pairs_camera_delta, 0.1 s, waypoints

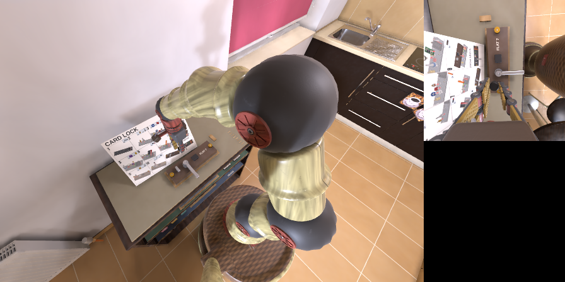R -156 30 770, -4 50 86, 66 66 -35, 22. Base. Camera 905, 0 -54 -84

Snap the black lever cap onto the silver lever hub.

position x=+7 y=+58 z=+78 rotation rx=+1.9 ry=-1.3 rz=+0.7 grip=-9 | base forward=+0 left=+0 turn_left=+0.0
